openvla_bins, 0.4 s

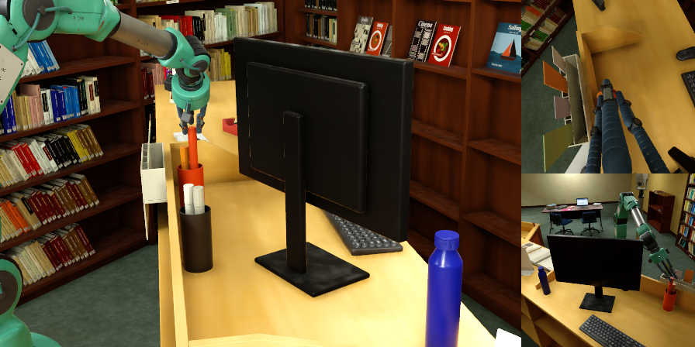R -195 -134 1954, -7 53 85, 79 -49 37, 29. Camera 723, -3 -95 -30

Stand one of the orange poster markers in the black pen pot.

126 58 105 128 128 128 38
